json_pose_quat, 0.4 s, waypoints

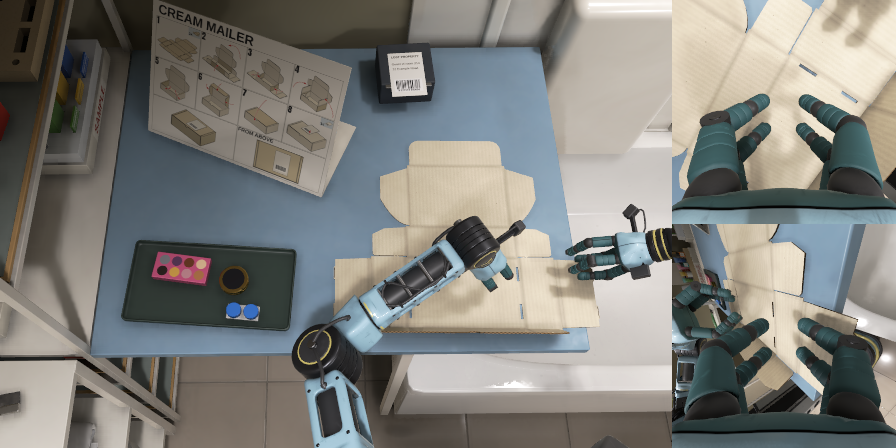R 546 -184 918, -3 79 -62, 2 -62 -79, 29, tips 19 -23 131, 19 22 131, -19 22 131, -19 -22 131. L 539 -5 924, 20 -31 -93, -85 -53 -1, 29, tips 18 23 131, 19 -23 131, -19 -23 131, -19 22 131. Base. Camera 53 275 2159, 41 1 -91, 3 -100 0
{"right": {"position": [0.546, -0.184, 0.918], "rotation": [0.438, -0.899, -0.016, 0.007], "gripper": 0.029, "thumb": [0.019, -0.023, 0.131], "index": [0.019, 0.022, 0.131], "middle": [-0.019, 0.022, 0.131], "ring": [-0.019, -0.022, 0.131]}, "left": {"position": [0.539, -0.005, 0.924], "rotation": [0.089, 0.859, -0.476, 0.167], "gripper": 0.029, "thumb": [0.018, 0.023, 0.131], "index": [0.019, -0.023, 0.131], "middle": [-0.019, -0.023, 0.131], "ring": [-0.019, 0.022, 0.131]}, "base": [0.000, 0.000, 0.000]}

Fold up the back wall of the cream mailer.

{"right": {"position": [0.552, -0.181, 0.916], "rotation": [0.437, -0.899, -0.015, 0.008], "gripper": 0.028, "index": [0.019, 0.023, 0.131], "middle": [-0.019, 0.023, 0.131], "ring": [-0.019, -0.023, 0.132]}, "left": {"position": [0.545, -0.003, 0.921], "rotation": [0.090, 0.859, -0.476, 0.166], "index": [0.019, -0.022, 0.132], "middle": [-0.019, -0.024, 0.131], "ring": [-0.019, 0.023, 0.131]}, "base": [0.055, 0.029, -0.018]}
